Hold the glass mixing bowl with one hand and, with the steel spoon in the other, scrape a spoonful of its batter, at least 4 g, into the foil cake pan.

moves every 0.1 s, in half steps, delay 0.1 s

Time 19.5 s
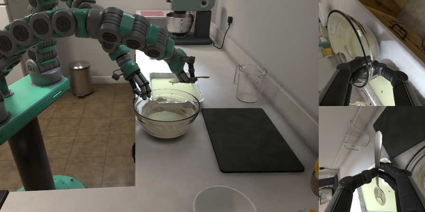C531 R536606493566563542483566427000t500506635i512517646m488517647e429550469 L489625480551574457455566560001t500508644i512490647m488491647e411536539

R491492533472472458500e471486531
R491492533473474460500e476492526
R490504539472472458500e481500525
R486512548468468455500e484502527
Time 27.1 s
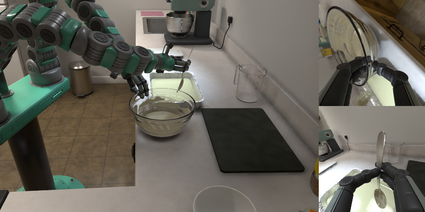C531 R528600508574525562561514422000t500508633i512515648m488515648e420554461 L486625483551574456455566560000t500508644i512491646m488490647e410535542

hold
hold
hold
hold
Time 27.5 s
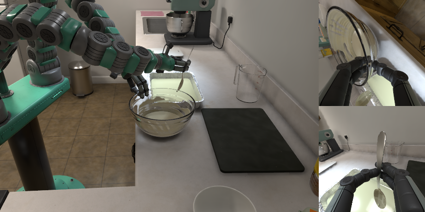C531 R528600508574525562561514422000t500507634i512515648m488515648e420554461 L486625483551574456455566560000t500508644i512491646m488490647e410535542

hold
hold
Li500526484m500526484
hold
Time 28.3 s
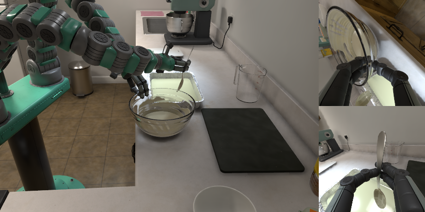C531 R528600508574525562561514422000t500507634i512515648m488515648e420554461 L486625483551574456455566560000t500508644i512491646m488490647e410535542

hold
hold
hold
hold
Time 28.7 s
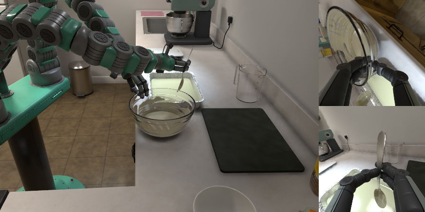C531 R528600508574525562561514422000t500508634i512515648m488515648e420554461 L486625483551574456455566560000t500508644i512491646m488490647e410535542

hold
hold
hold
hold
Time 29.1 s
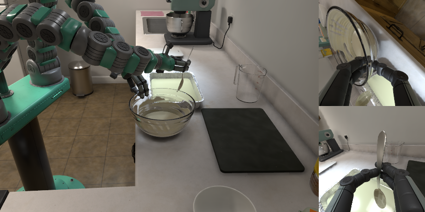C531 R528600508574525562561514422000t500507634i512515648m488515648e420554461 L486625483551574456455566560000t500508644i512491646m488490647e410535542

hold
hold
hold
hold
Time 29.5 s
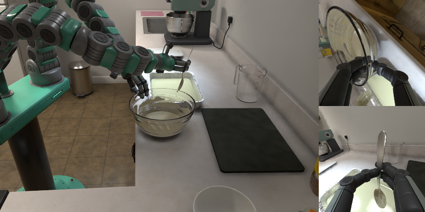C531 R528600508574525562561514422000t500508634i512515648m488515648e420554461 L486625483551574456455566560000t500508644i512491646m488490647e410535542

hold
hold
hold
hold
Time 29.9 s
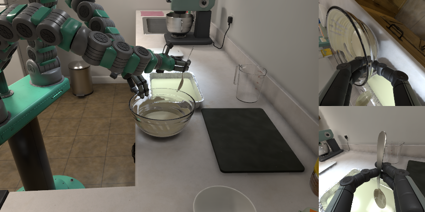C531 R528600508574525562561514422000t500507634i512515648m488515648e420554461 L486625483551574456455566560000t500508644i512491646m488490647e410535542

Li500526485m500527483
hold
hold
hold
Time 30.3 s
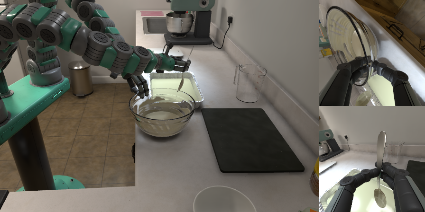C531 R528600508574525562561514422000t500508633i512515648m488515648e420554461 L486625483551574456455566560000t500508644i512491646m488491647e410535542

hold
hold
hold
hold
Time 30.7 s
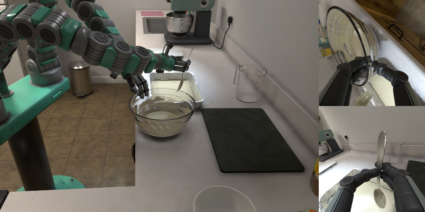C531 R528600508574525562561514422000t500507634i512515648m488515648e420554461 L486625483551574456455566560000t500508644i512491646m488491647e410535542

hold
hold
hold
hold
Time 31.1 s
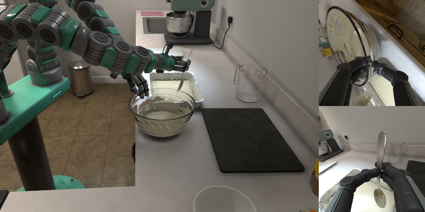C531 R528600508574525562560514422000t500508633i512515648m488515648e420554461 L486625483551574456455566560000t500508644i512491646m488491647e410535542

hold
hold
hold
hold
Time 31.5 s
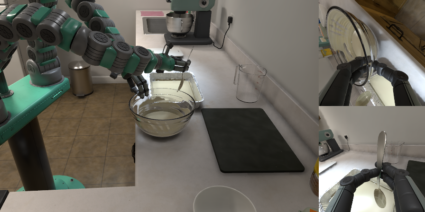C531 R528600508574525562560514422000t500507634i512515648m488515648e420554461 L486625483551574456455566560000t500508644i512491646m488491647e410535542

hold
hold
hold
hold
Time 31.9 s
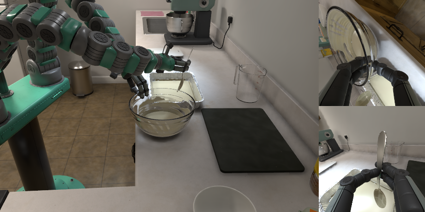C531 R528600508574525562561514422000t500508633i512515648m488515648e420554461 L486625483551574456455566560000t500508644i512491646m488491647e410535542

hold
hold
hold
hold
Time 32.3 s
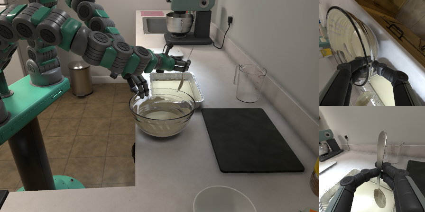C531 R528600508574525562561514422000t500507634i512515648m488515648e420554461 L486625483551574456455566560000t500508644i512491646m488491647e410535542

hold
hold
hold
hold
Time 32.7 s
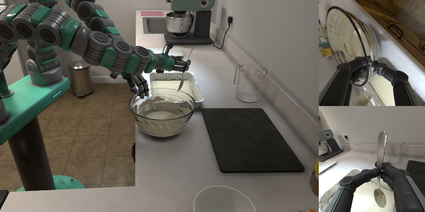C531 R528600508574525562561514422000t500508633i512515648m488515648e420554461 L486625483551574456455566560000t500508644i512491646m488491647e410535542

hold
Lt500484493i500525486m500527482
R499492494501506504500
R500480482505518515500
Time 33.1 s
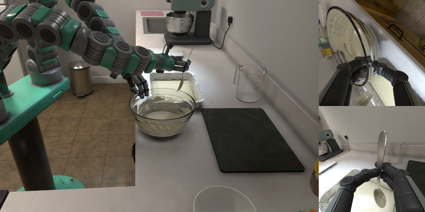C531 R528600507575526561559515421000t500508633i512515648m488515648e419554462 L486625483551574456455566560000t500508644i512491646m488490647e410535542

R499468467507526526500
R500458457507532534500
R496458450509538535500
R492464437512544533500 L500498502
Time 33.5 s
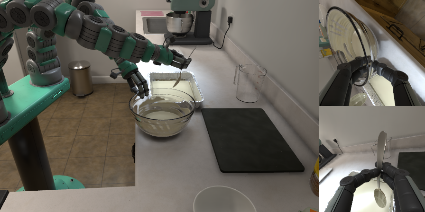C531 R528593500579538548539529413000t500508633i512515648m488515648e415544466 L486625483551574456455566560000t500508644i512491646m488491647e410535542

R489476422512546529500
R485492411510546522500
R479504404509546514500
R475512401508546510500
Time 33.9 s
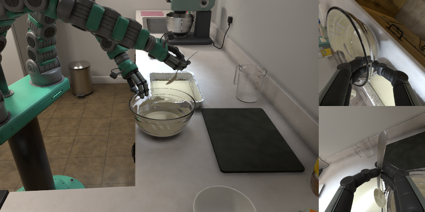C531 R526590483583550525503540409000t500508633i512515648m488515648e409535474 L486625483551574456455566560000t500508644i512491646m488491647e410535542

R477516400507546507500
R479528404507544507500
R479540410505544505500
R481558423503542505500
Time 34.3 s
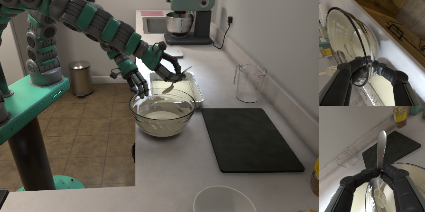C531 R521594461585553500472545415000t500508633i512515648m488515648e405534476 L486625483551574456455566560000t500508644i512491646m488491647e410535542

R484572436502536502500
R490576449500532500500
R493574466500524500500
R496560481500514502500
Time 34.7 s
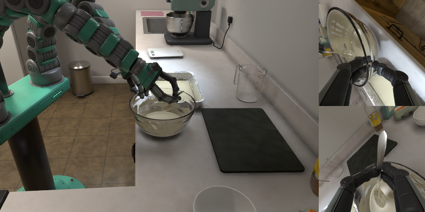C531 R518608448582554481452546425000t500508633i512515648m488515648e408540479 L486625483551574456455566560000t500508644i512491646m488491647e410535542

R497548493500508502500
R496542497
R497540505505502503500
R496538511515500505500
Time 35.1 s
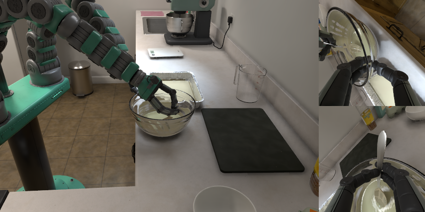C531 R518618445581555477448546427000t500508633i512515648m488515648e411543474 L486625483551574456455566560000t500508644i512491646m488491647e410535543

R495528515521500506500
R493520515523500509500 L500498502
R493516517523500509500
R494514517523500509500
